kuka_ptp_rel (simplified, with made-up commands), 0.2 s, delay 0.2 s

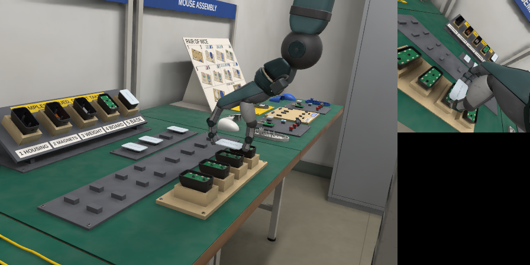R joints 90 43 130 -31 0, 74 -454 79, 0 -2 -100, 0 -100 2, 54, tips 16 12 125, 23 82 126, 7 81 125. Torso joints 730. Base. Camera 781 -169 310, -86 -44 -28, -48 88 8

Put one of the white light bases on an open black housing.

PTP_REL {A1 0.01, A2 0.51, A3 -0.37, A4 0.10, A5 -0.66}
GRIP(39.3)
